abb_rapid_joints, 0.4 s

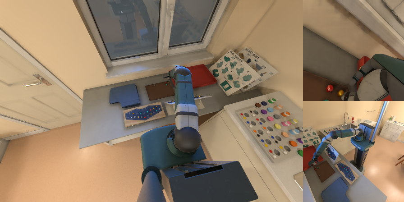R joints 16 81 58 5 0, 754 -184 52, 0 0 -100, 96 -28 0, 10, tips 16 29 125, 15 64 126, 6 44 74. Torso joints 778. Base. Camera 6 160 934, 50 -9 -86, -19 -98 0
MoveAbsJ [16.1,80.6,57.8,4.6,0.0], vmax, fine, tool0;
g_MoveTo 9.9;
Set_thumb [15.6,29.4,124.6];
Set_index [15.3,64.5,125.9];
Set_middle [6.1,44.0,73.8];
Set_torso [778.1];
Set_base [0.0,0.0,0.0];

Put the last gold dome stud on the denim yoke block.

MoveAbsJ [16.0,84.2,54.6,4.1,0.0], vmax, fine, tool0;
g_MoveTo 10.0;
Set_thumb [15.5,28.9,124.2];
Set_index [15.2,64.3,125.9];
Set_middle [6.3,44.1,73.6];
